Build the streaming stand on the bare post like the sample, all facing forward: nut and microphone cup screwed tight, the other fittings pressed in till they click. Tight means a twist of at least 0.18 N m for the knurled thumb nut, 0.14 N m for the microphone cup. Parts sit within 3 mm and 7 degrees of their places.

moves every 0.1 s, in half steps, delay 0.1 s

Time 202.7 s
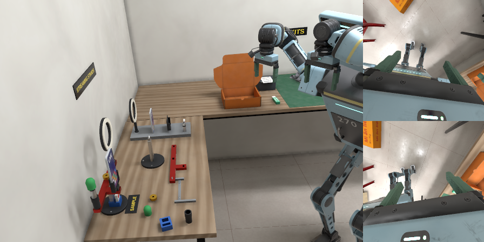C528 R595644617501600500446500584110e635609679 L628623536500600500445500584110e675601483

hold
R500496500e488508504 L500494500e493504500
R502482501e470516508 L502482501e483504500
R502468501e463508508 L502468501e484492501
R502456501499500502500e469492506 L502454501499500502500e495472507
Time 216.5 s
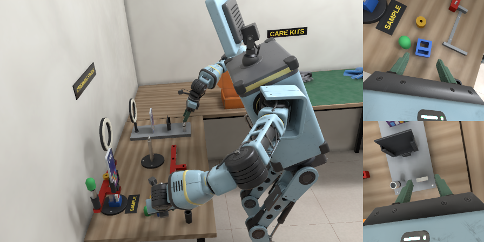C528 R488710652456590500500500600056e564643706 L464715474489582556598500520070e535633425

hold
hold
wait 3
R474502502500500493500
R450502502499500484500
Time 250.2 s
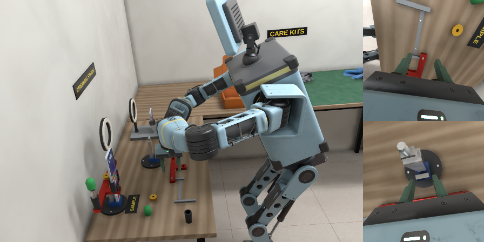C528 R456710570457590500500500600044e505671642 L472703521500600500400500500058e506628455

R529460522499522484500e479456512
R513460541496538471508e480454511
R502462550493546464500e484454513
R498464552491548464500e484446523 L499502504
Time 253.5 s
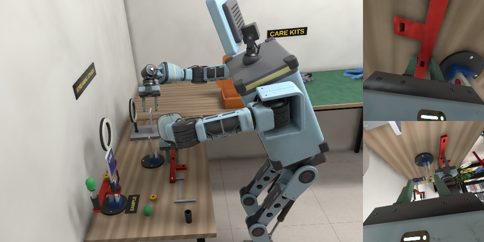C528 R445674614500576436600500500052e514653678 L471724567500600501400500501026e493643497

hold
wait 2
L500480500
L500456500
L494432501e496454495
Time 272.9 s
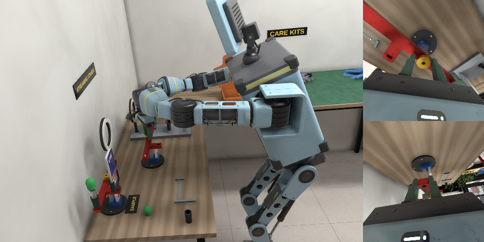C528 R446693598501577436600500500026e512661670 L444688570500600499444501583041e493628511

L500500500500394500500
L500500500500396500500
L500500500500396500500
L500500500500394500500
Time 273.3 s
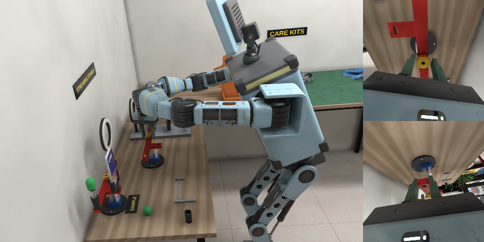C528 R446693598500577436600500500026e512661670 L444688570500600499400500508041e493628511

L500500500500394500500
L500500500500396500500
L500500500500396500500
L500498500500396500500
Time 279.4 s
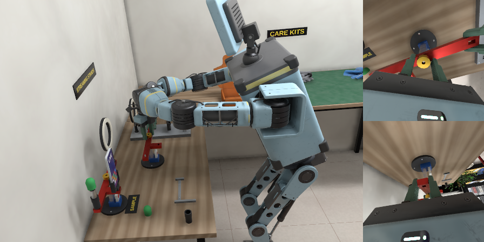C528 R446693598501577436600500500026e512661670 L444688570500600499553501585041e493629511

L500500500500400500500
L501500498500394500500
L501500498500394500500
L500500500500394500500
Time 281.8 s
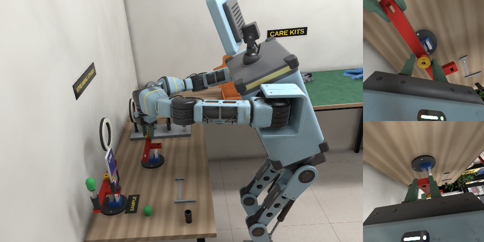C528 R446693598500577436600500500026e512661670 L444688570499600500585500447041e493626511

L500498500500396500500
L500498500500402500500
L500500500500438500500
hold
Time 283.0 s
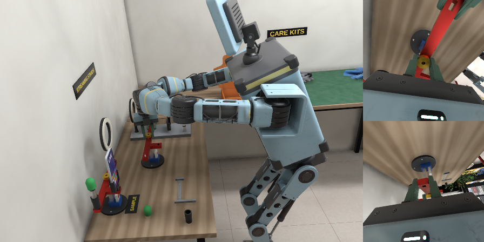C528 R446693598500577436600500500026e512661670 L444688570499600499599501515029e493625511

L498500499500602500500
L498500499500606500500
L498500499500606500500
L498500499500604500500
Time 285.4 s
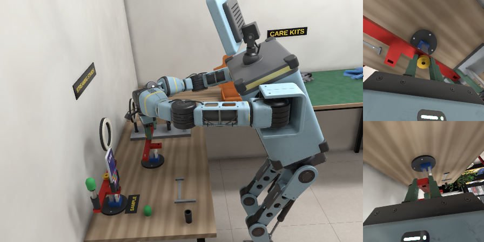C528 R446693598501577436600500500026e512661670 L444688570500600499486501599029e493630511

L500498500500606500500
L500498500500598500500
L500498500500560500500
L500498500500522500500
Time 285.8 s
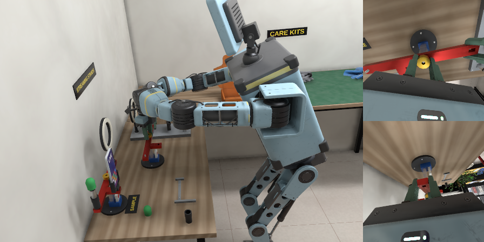C528 R446693598501577436600500500026e512661670 L444688570500600499556501583029e493630511

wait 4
L500496500
hold
hold
L498496499500500500512
L498496499500492500500
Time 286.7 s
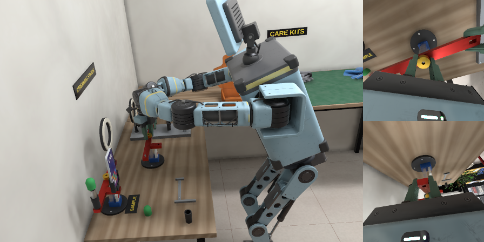C528 R446693598501577436600500500026e512661670 L444688570500600499559501581029e493630511

L500498500500456500500
L503502499500416500500e498494499
L503502499500398500500
L500500500500394500500
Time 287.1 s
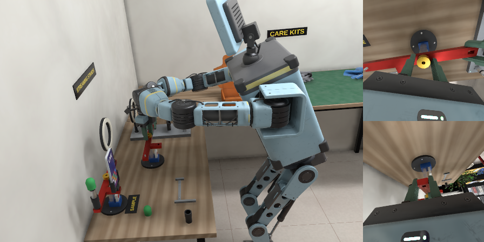C528 R446693598501577436600500500026e512662670 L444688570499600499521501598041e493629511

L500500500500396500500
L500500500500396500500
L500500500500394500500
L500500500500394500500
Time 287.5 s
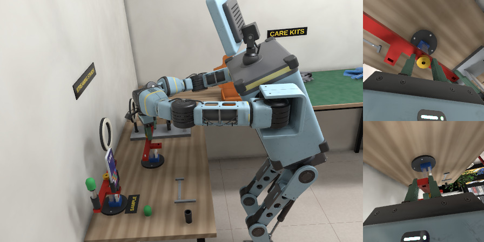C528 R446693598500577436600500500026e512662670 L444688570500600499445501583041e493629511

L500500500502394501500
L500500500502396501500
L500500500500396500500
L500500500500394500500
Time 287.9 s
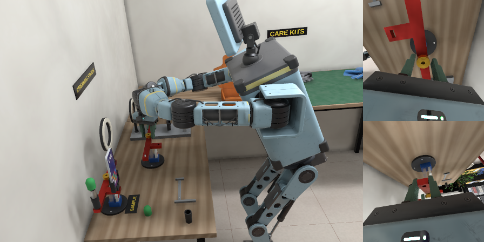C528 R446693598500577436600500500026e512662670 L444688570500600500402500519041e493629511

L500500500500394500500
L500500500500394500500
L500500500500396500500
L500500500500396500500e500490500
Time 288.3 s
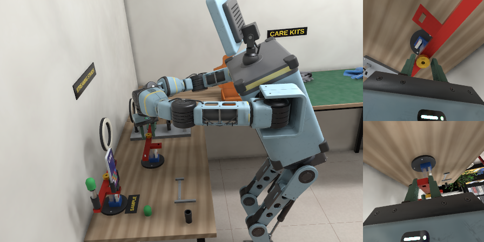C528 R446693598500577436600500500026e512662670 L444688570500600500418500443041e493628510

L500500500500394500500
L502498501500394500500
L502500501500394500500
L500500500500394500500
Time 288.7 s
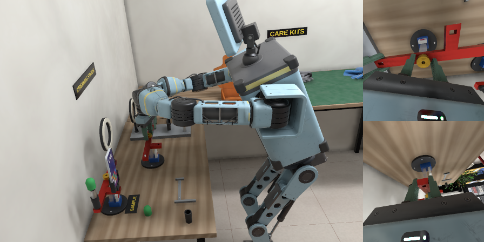C528 R446693598500577436600500500026e512662670 L444688570499600500483500401041e493627510

L500500500500396500500
L500500500500396500500
L500500500500394500500
L500500500500394500500
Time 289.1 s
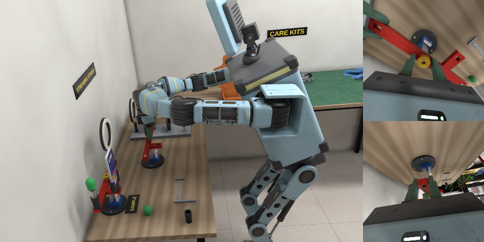C528 R446693598500577436600500500026e512662670 L444688570499600500550500413041e493626511

L500500500500394500500
L500500500500394500500
L500498500500394500500
L500498500500402500500
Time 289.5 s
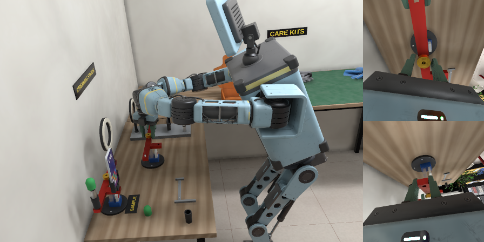C528 R446693598500577436600500500026e512662670 L444688570499600499597501475041e493626511

L500500500500440500500
L500502500500480500500
hold
L501500498501500498460
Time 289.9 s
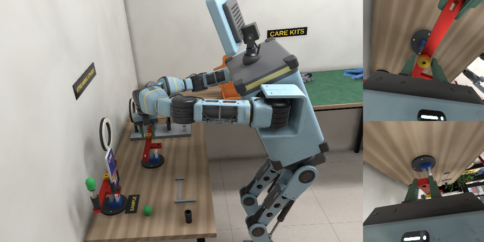C528 R446693598500577436600500500026e512662670 L444688570499600499598501522041e493625511

hold
L500500500500500500500
hold
L500500500499508502500
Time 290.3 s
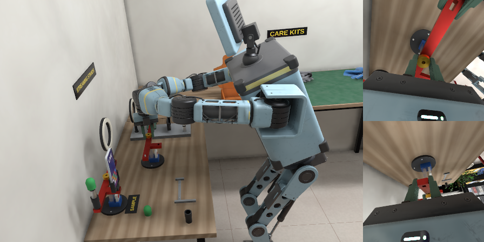C528 R446693598500577436600500500026e512662670 L444688570500600500598500522029e493625511

L500500500499544502500
L500500500500582500500
L500500500500602500500
L500500500500606500500
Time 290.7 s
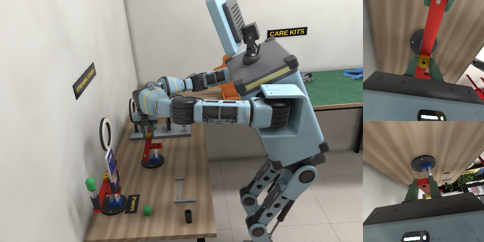C528 R446693598500577436600500500026e512662670 L444688570500600499598500480029e493626511

L500500500502606501500
L500500500502606501500
L500500500500604500500
L500500500500604500500
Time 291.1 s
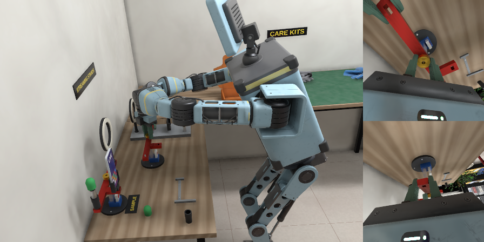C528 R446693598501577436600500500026e512662670 L444688570500600499554500416029e493627511

L500500500502606501500
L500500500502606501500
L500500500500606500500
L500500500500606500500
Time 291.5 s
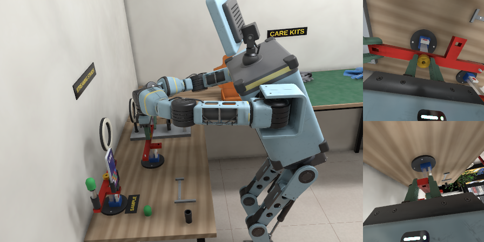C528 R446693598501577436600500500026e512662670 L444688570500600499478499402029e493628511

L500500500500604500500e501498498
L500500500501606498500
L500498500501606498500
L500498500500606500500
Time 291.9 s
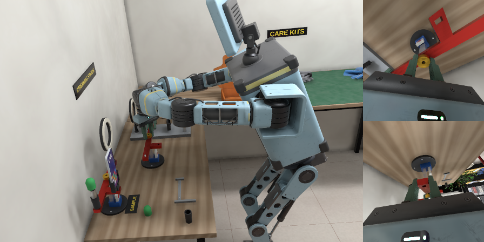C528 R446693598500577436600500500026e512662670 L444688570500600499415499447029e493628511

L498498499501606498500
L498498499501606498500
L498498499500604500500
L498498499500604500500
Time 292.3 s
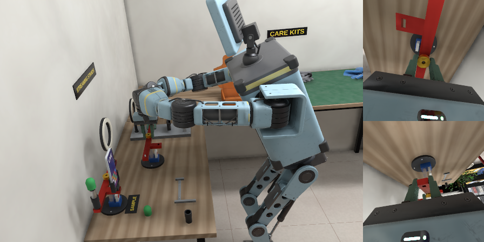C528 R446693598500577436600500500026e512662670 L444688570500600499403500524029e493629511

L498498499500606500500
L498498499500606500500
L498498499500606500500
L498498499500604500500
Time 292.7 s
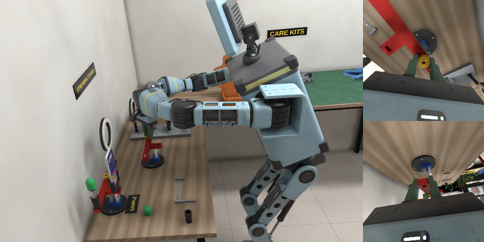C528 R446693598500577436600500500026e512662670 L444688570500600499449500586029e493629511

L498498499500606500500
L498498499500606500500
L498498499500606500500
L498498499500598500500
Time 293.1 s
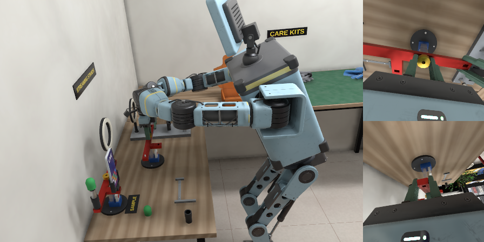C528 R446693598500577436600500500026e512662670 L444688570500600499525501597029e493630510

L498498499500562500500
hold
hold
hold
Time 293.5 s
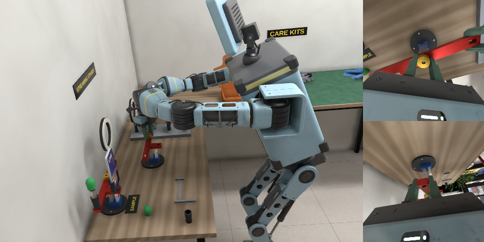C528 R446693598500577436600500500026e512662670 L444688570500600499559501581029e493630510

L498498499500500500512
L498500499500492500500
L500500500500454500500
L502502501500416500500
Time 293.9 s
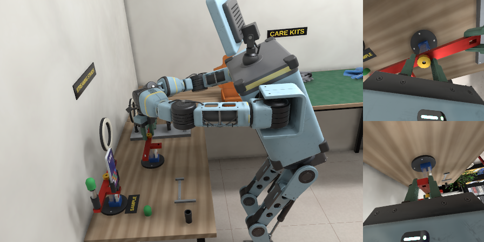C528 R446693598500577436600500500026e512662670 L444688570499600499553501585041e493630510

L502500501500400500500e499492504
L500500500500396500500
L500500500500394500500
L500502500501394498500
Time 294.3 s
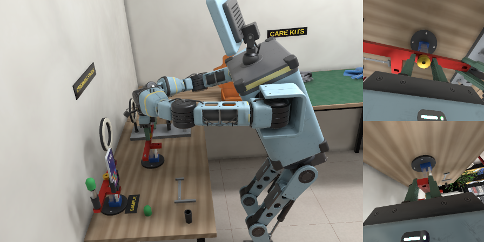C528 R446693598500577436600500500026e512661670 L444688570499600499481501598041e493629511

L500500500500396500500
L500500500500394500500
L500500500500394500500
L500500500500394500500
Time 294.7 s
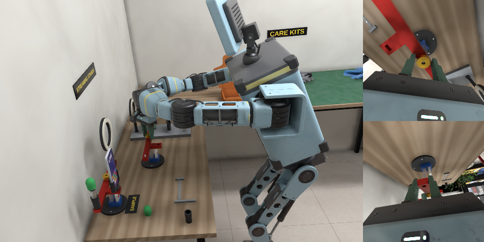C528 R446693598500577436600500500026e512661670 L444688570500600499417500555041e493629511

L500500500500396500500
L500500500500396500500
L500498500500396500500
L500498500500394500500
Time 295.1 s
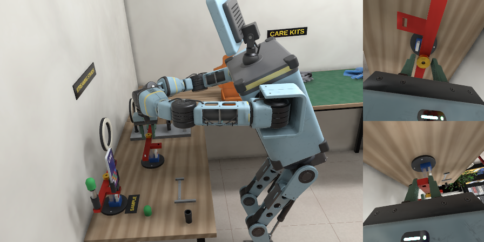C528 R446693598500577436600500500026e512661670 L444688570500600500402500480041e493629511

L500500500500394500500
L500500500500396500500
L500500500500396500500
L500500500500394500500
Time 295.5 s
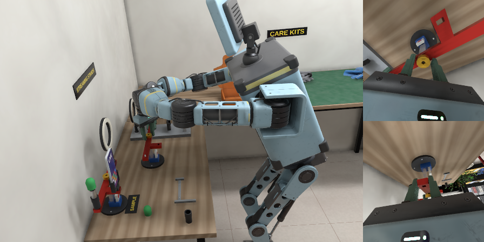C528 R446693598500577436600500500026e512661670 L444688570500600500445500416041e493628510

L500500500500394500500e500490500
L500500500500402500500
L500500500500440500500
L500500500500478500500
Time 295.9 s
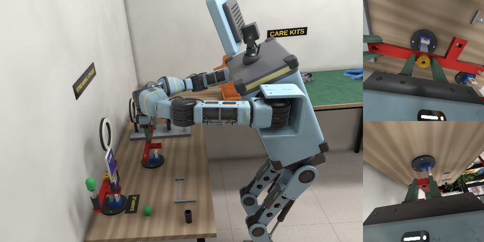C528 R446693598500577436600500500026e512662670 L444688570499600500515500401041e493627510

hold
L502500501498500499460
hold
hold
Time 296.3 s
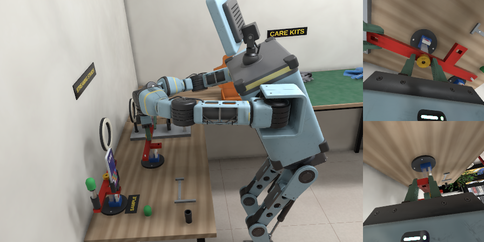C528 R446693598501577436600500500026e512661670 L444688570500600499519499402032e493627511

hold
L500500500502508501500
L500500500502544501500
L500500500500582500500
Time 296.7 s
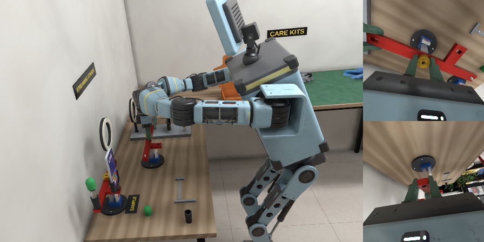C528 R446693598501577436600500500026e512661670 L444688570499600499513500401029e493627511

L500500500500600500500
L500500500500604500500
L500500500500604500500
L500500500500604500500
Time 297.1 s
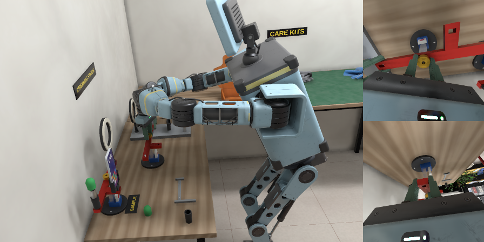C528 R446693598501577436600500500026e512661670 L444688570499600500442499418029e493628510

L500500500500604500500
L500500500500604500500
L498498499500604500500
L498498499500604500500
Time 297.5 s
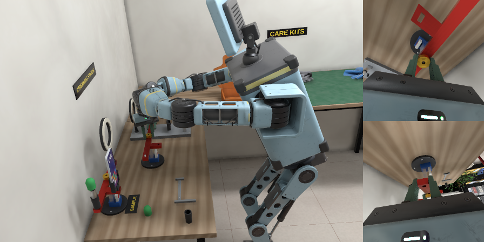C528 R446693598501577436600500500026e512661670 L444688570500600500402500483029e493629511

L498498499500604500500
L498498499500604500500
L498500499500604500500
L498498499500604500500
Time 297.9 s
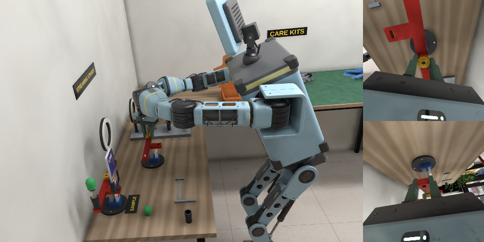C528 R446693598500577436600500500026e512661670 L444688570500600500413500549029e493629511

L498498499500604500500
L498498499500602500500
L498498499500584500500
L498498499500564500500
